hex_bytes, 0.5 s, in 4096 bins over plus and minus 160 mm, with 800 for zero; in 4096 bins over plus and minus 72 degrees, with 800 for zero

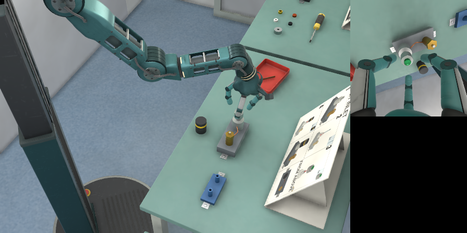R 172 1138 1048, -18 98 -5, -95 -19 -26, 62, tips 0 -39 153, 34 20 153, -34 20 152. Base. Camera 1272, -4 75 67, 100 5 0

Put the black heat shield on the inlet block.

6F8A817FC93D90A459944800800800800800800800800800800800800
